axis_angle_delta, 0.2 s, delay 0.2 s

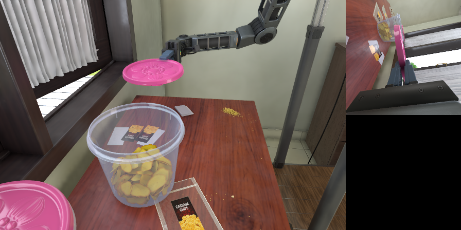R 732 71 929, 27 96 -2, 1 2 100, 13. Camera 604 921 1206, 10 -85 -51, -99 -10 -3

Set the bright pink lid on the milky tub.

position: -0.5 9.3 3.8; rotation: -0.99 0.13 0.00 1.3; gripper: 1.0
